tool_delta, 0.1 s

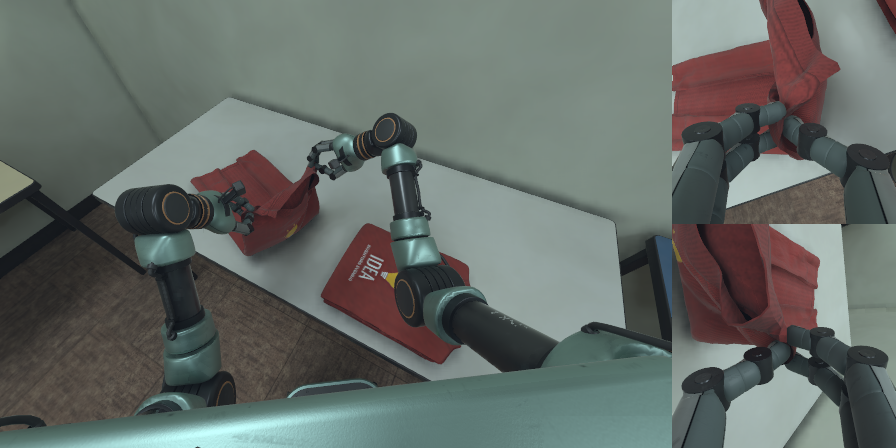R -51 479 531, -73 62 30, -47 -77 44, 0, tips 0 -4 141, 12 8 145, -12 7 144. L -203 481 372, 23 78 57, 56 38 -74, 0, tips 0 6 142, 12 -7 144, -12 -7 145. Base. Head -6 54. Camera 710, 0 81 58, 100 0 0

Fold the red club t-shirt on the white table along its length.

R500500500500500500500t500521487i500482491m500482491 L500500499500500500500t500478486i500517491m500519490 B541532500
